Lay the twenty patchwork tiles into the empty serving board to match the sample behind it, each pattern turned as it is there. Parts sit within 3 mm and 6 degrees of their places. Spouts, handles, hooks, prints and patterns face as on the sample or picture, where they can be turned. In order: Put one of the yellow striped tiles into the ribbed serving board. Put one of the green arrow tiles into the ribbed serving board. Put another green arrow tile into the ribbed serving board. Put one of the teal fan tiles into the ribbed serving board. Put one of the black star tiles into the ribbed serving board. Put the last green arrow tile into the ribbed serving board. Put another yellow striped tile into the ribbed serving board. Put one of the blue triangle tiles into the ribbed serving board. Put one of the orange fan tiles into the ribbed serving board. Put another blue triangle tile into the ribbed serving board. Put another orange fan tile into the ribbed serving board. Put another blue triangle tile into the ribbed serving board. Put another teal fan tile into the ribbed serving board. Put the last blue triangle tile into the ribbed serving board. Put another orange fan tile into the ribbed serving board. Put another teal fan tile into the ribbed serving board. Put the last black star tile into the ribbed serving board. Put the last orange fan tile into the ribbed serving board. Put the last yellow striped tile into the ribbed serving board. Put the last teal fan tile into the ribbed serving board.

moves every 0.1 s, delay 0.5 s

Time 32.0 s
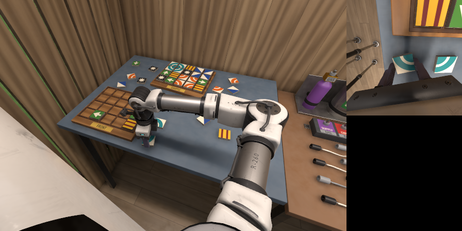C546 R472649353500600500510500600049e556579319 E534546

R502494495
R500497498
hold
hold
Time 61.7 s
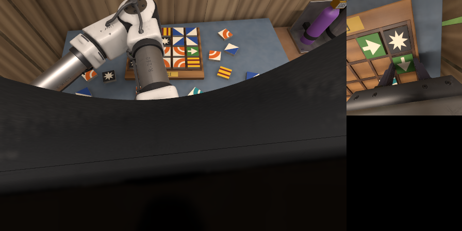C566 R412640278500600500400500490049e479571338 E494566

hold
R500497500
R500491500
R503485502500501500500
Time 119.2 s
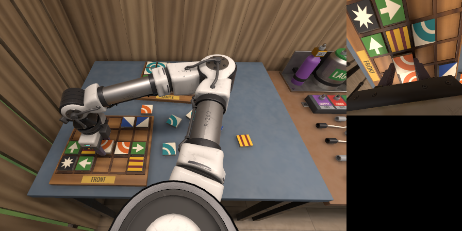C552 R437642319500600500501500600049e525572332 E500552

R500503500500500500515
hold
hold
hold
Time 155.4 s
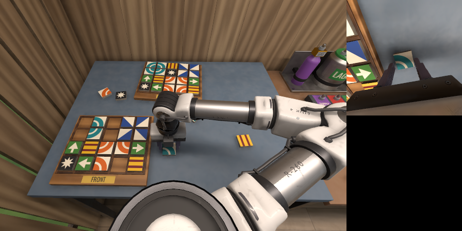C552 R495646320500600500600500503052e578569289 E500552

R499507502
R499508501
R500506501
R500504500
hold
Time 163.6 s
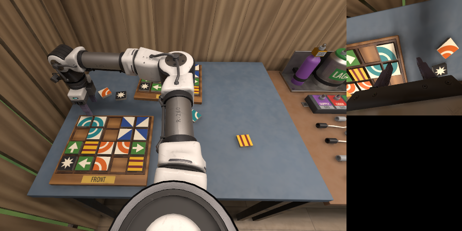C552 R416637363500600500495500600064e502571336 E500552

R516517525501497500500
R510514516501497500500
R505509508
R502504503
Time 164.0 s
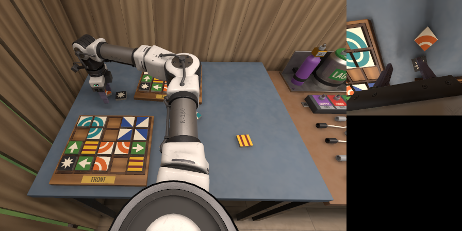C552 R429640383500600499489501599064e505574336 E500552

R500501501
hold
hold
hold
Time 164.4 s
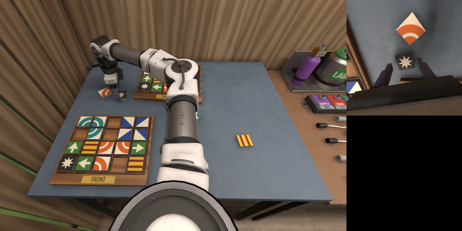C552 R434645392500600500485500599064e505577336 E500552

R500504499
R501508498
R501511498
R501509499
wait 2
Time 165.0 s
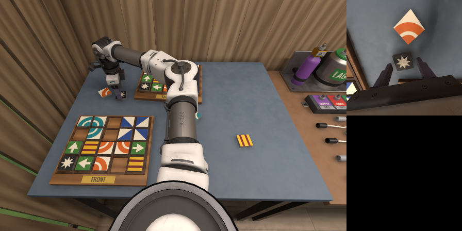C552 R435647393500600500484500599064e505578336 E500552

hold
R500500500500499500460
R500500500500499500460
R500500500500500500460
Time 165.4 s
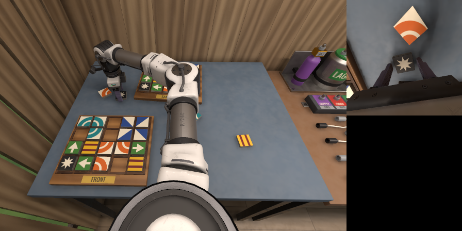C552 R435650392500600500484500599064e505580336 E500552

hold
hold
R500500500500500500460
R500499500500500500490
R500492500500500500490
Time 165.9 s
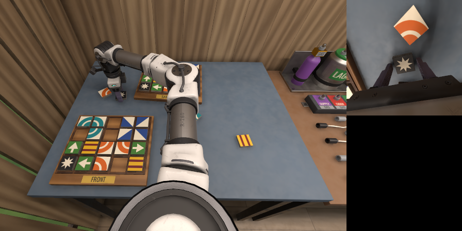C552 R435650392500600500483500599064e506580336 E500552

R500483499500500500490
R500476494500501500500
R500474486
R501476476500502500500e517489498
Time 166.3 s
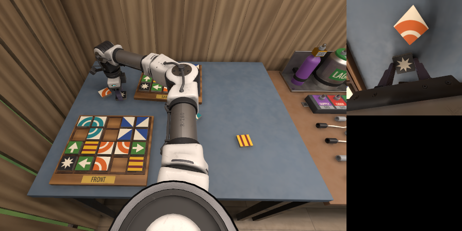C552 R435650392500600500484500599049e506580336 E500552

R501481466499503500500
R501487457499504500500
R501492451499504500500
R502496448500504500500
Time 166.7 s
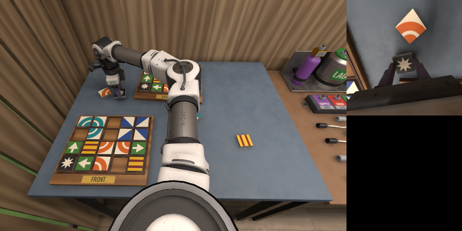C552 R435644391500600501484499599049e508575336 E500552

R502499448499503500500
R501500447499503500500
R501501447499503500500
R501502450500504500500
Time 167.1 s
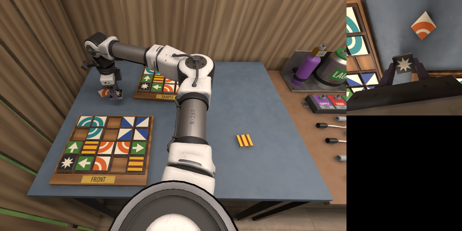C552 R435637379500600500488500599049e515572335 E500552

R501504455499504500500
R501506463499504500500
R501507471499503500500
R501507480500503500500
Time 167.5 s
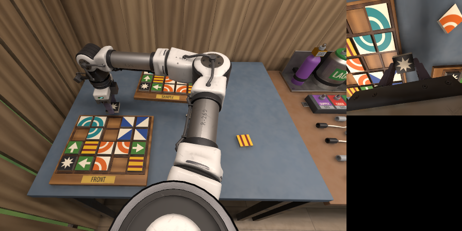C552 R436636355500600500493500600049e524569332 E500552

R500507488e499508501
R500507495e499508501
R499506499e498506501
R500504501e499501500
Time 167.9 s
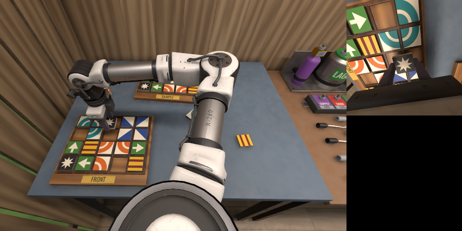C552 R437637340500600500498500600049e526569332 E500552

hold
hold
R500499500
hold
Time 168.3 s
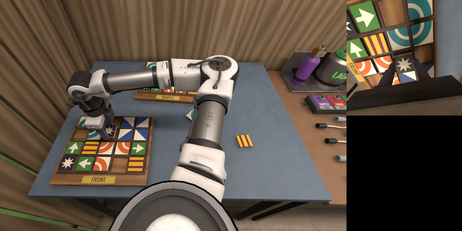C552 R437641334500600500501500600049e527572332 E500552

hold
R500503500500501500500
R500506501
R500508501
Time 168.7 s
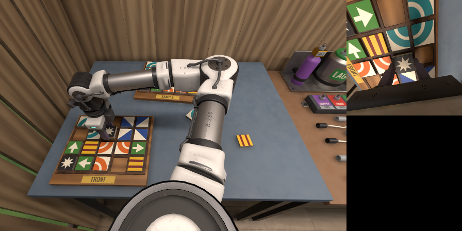C552 R437641334500600500501500600049e527571332 E500552

R500508501
R500507500
R500506499
R500504499
R500504500
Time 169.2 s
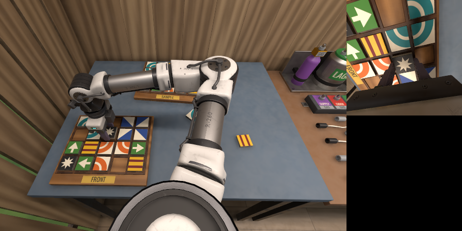C552 R437643334500600500501500600049e527572332 E500552

hold
hold
R500502500500500500510
R500502500500500500503
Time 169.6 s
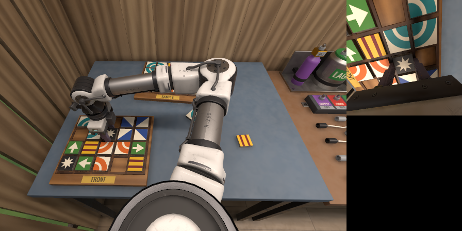C552 R437645334500600500501500600049e526573332 E500552

R500501500
R500499500
R500492499
R500483500
R499480504500498500500
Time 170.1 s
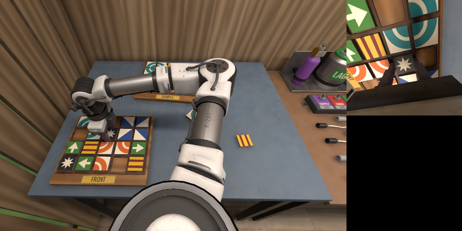C552 R437645334500600500502500600055e526574332 E500552

R497483510500495500500
R493488520500492500500
R489492529500489500500
R486495540500487500500
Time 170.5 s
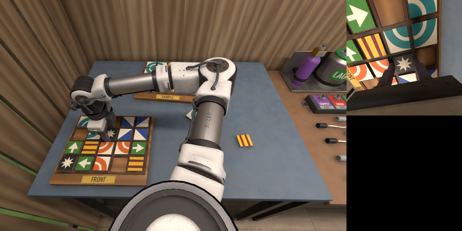C552 R437644334500600500501500600052e526573332 E500552

R483497548500486500500
R481499552500487500500
R481500553500487500500
R481502554500486500500
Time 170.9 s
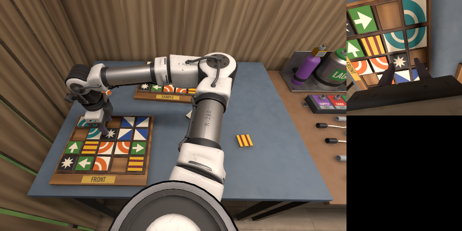C552 R434637341500600500491500600052e524570333 E500552

R481504555501486500500
R481508553501486500500
R482511551501486500500
R484515546501486500500
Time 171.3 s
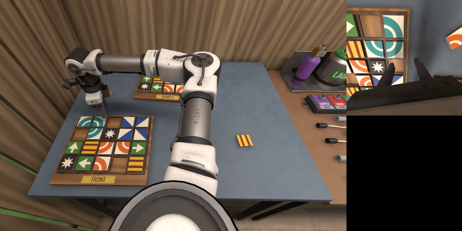C552 R427636361500600499473501596052e513571335 E500552

R486517540501487500500
R490517530501488500500
R493514520501490500500
R496510511501493500500
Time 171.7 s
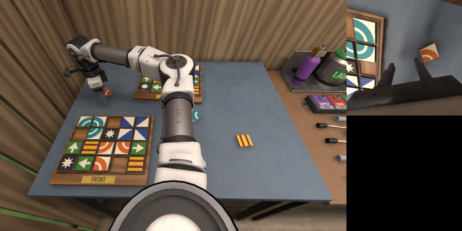C552 R420639382500600499455501589052e497575336 E500552

R498506504
R500502501501499500500
hold
hold
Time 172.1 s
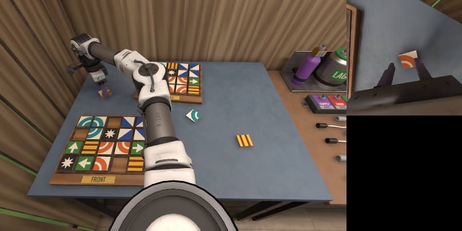C552 R415646395500600499440501580052e482579335 E500552

hold
R499504502500500500512
R499507503500499500500
R499509502
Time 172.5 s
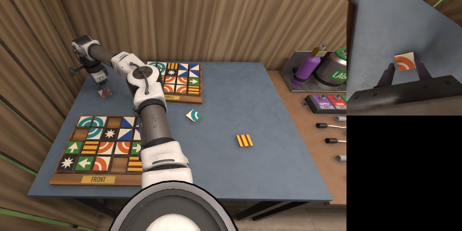C552 R415647396500600500438500578052e481580335 E500552

R499507501
hold
R500502500
hold
hold
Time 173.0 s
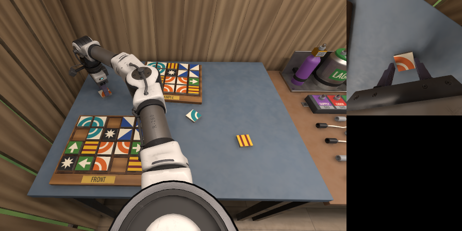C552 R415648397500600500438500578052e480581334 E500552

hold
hold
hold
R500500500500500500460
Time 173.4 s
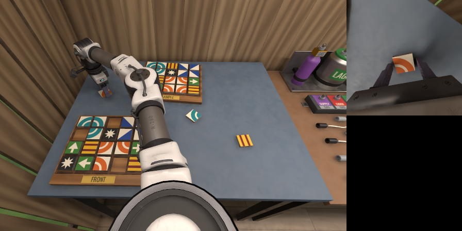C552 R415650397500600500437500578064e479582334 E500552

R500500500500500500460
R500500500500500500460
R500500500500500500460
R500500500500500500460
R500500500500500500490
R500495500500500500490
R500487500500500500490
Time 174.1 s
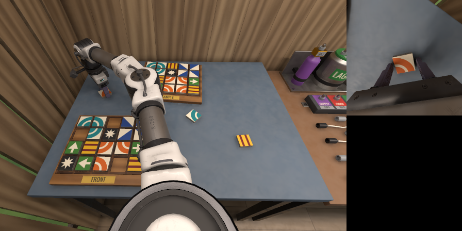C552 R415650397500600500437500578050e479582334 E500552

R501478496500501500500
R504474490500503500500
R508475481500506500500
R512479471499508500500
R516484460499509500500
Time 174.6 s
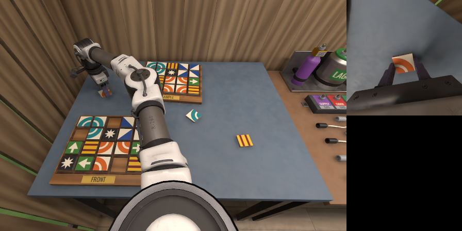C552 R415649397500600500437500578049e479581334 E500552

R519489451499510500500
R521494447500510500500
R521498445499510500500e546496496
R522500445499510500500e540497495
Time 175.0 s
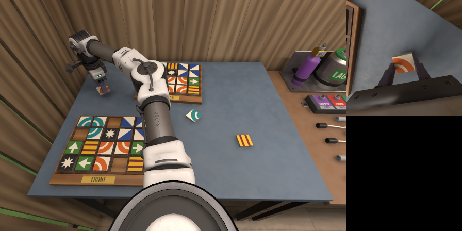C552 R417640392500600500442500581049e490575336 E500552

R522501445499510500500e536499494
R522500445499510500500
R521500444499510500500
R521500445499510500500
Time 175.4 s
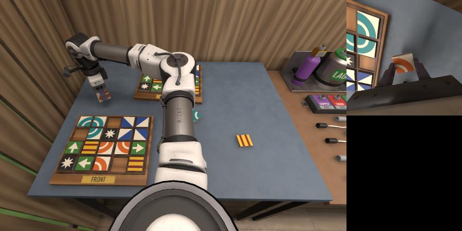C552 R424636373500600501453499588049e509571336 E500552

R521501445499509500500
R521501445499509500500
R521501445499510500500
R520501446499510500500
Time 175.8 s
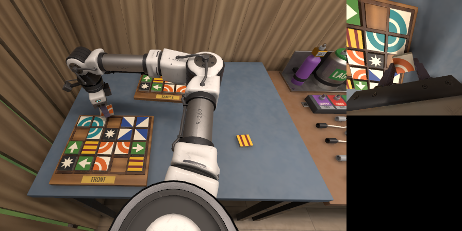C552 R433635351500600500466500594049e523570333 E500552

R519503449499510500500
R517505456500510500500
R514506465500510500500
R510507475499509500500
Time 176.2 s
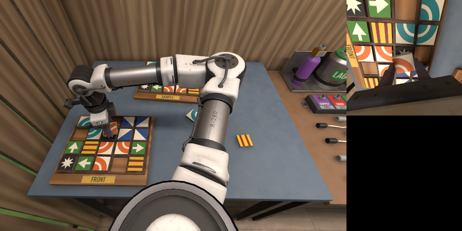C552 R442636329500600500478500598049e533568329 E500552

R506507484499507500500
R503507492500505500500
R501506497
R500505500
